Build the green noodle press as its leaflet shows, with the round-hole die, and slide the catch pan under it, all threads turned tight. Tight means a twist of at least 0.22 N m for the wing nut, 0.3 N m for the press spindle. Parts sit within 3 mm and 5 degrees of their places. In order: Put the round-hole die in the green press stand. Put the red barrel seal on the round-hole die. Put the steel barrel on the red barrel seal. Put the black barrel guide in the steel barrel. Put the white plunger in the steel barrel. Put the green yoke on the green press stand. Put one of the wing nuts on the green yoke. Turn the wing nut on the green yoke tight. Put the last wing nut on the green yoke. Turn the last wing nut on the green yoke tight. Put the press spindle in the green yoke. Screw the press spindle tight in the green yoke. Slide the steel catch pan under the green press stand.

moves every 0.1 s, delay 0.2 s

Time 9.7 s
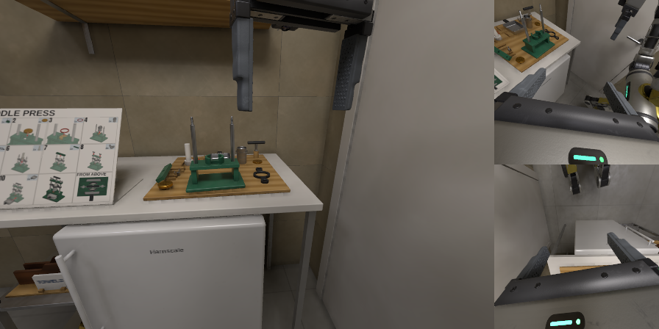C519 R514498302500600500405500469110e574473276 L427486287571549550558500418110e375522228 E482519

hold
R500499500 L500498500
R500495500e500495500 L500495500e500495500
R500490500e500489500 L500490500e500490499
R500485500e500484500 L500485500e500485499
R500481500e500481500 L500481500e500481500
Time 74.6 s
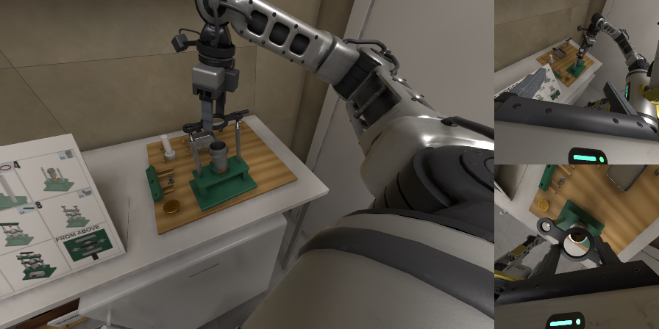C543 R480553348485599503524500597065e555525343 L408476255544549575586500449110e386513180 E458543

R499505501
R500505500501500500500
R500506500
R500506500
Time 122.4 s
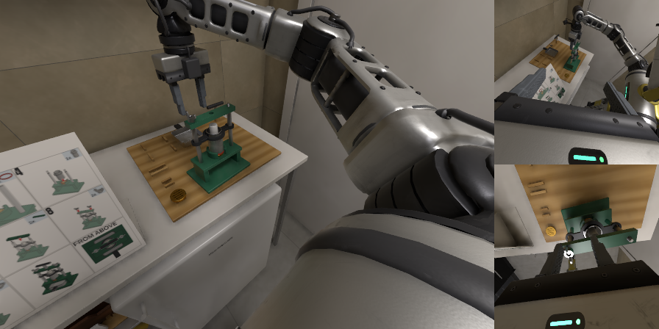C543 R465551364501600499570500571052e531514342 L408475255544549575586500449110e386512181 E458543

R526501491e530499501
R520500480
R510499474
R497499476
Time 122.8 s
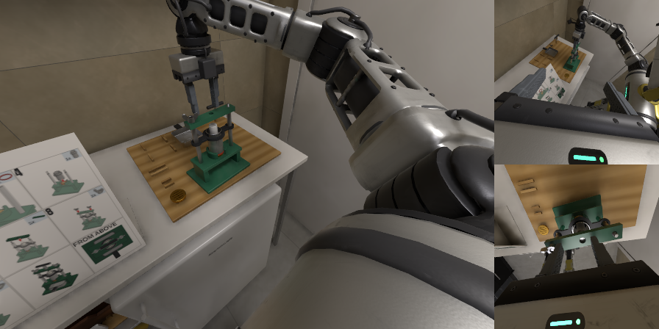C543 R474552362500600500571500570051e541514343 L408475255544549575586500449110e386512181 E458543

R484500484499500500500
R477500495
R474500507
R479500511
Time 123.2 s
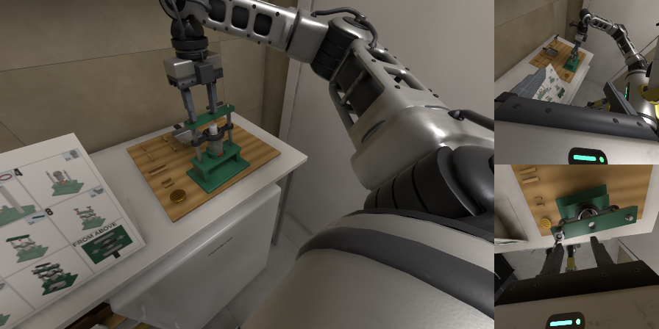C543 R470552356501600500571500570051e538514343 L408475255544549575586500449110e386512181 E458543

R488501508
hold
R500500501
hold
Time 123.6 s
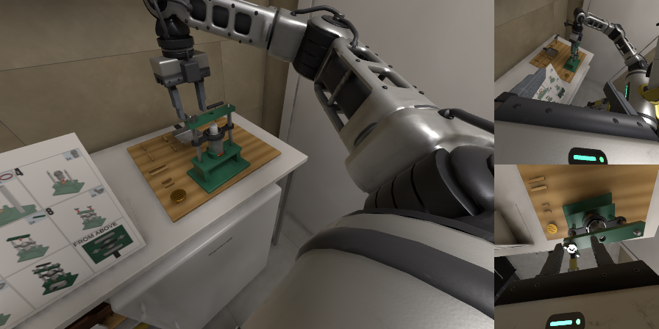C543 R464552358501600499571500570052e532514342 L408475255544549575586500449110e386512181 E458543

hold
R499501493
R499502487
R499502490
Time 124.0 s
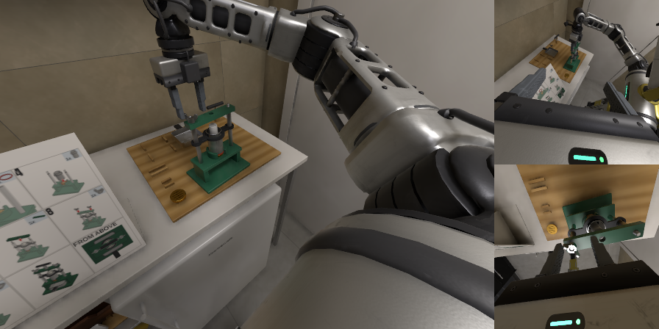C543 R464552357500600500571500570052e532514343 L408475255544549575586500449110e386512181 E458543

hold
hold
hold
R500500500500501500469
hold
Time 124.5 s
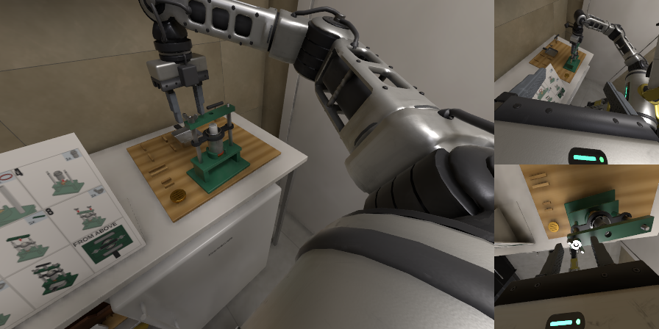C543 R464553355500600500571500570052e533514343 L408475255544549575586500449110e386512181 E458543

R500500500500500500500
hold
R501500500500503500500
R500500500500519500500
